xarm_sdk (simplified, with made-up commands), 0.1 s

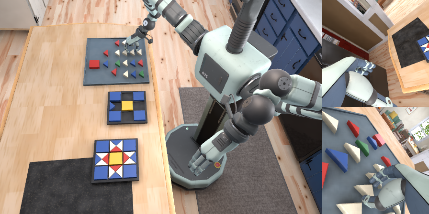R 222 -548 32, 1 1 -100, 91 -41 1, 28, tips 13 19 104, 20 60 106, 6 60 106, -8 34 55. L 474 281 414, 0 1 -100, -100 0 0, 81, tips 13 10 103, 18 -89 104, 3 -89 105, -11 -90 102. Base. Camera 760 390 1021, -38 -42 -82, -82 57 8
right.set_servo_cartesian([222.2, -547.7, 31.8, 179.6, -0.6, 66.0])
right.set_gripper_position(295)
right.move_thumb(12.7, 19.0, 104.5)
right.move_index(19.7, 59.6, 105.7)
right.move_middle(5.5, 59.6, 105.7)
right.move_ring(-8.2, 33.7, 55.4)
left.set_servo_cartesian([473.6, 280.6, 413.5, 179.9, 0.4, -90.1])
left.set_gripper_position(850)
left.move_thumb(12.6, 10.3, 103.3)
left.move_index(17.8, -89.0, 104.3)
left.move_middle(3.4, -89.5, 105.3)
left.move_ring(-10.6, -90.1, 102.1)
base.move(0.0, 0.0, 0.0)

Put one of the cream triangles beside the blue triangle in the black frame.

right.set_servo_cartesian([221.8, -547.5, 26.2, 179.6, -0.5, 66.0])
right.set_gripper_position(298)
right.move_thumb(12.6, 19.1, 104.5)
right.move_index(19.6, 59.5, 105.7)
right.move_middle(5.5, 60.4, 105.7)
right.move_ring(-8.2, 33.7, 55.1)
left.set_servo_cartesian([473.0, 280.6, 417.8, 180.6, 0.4, -90.1])
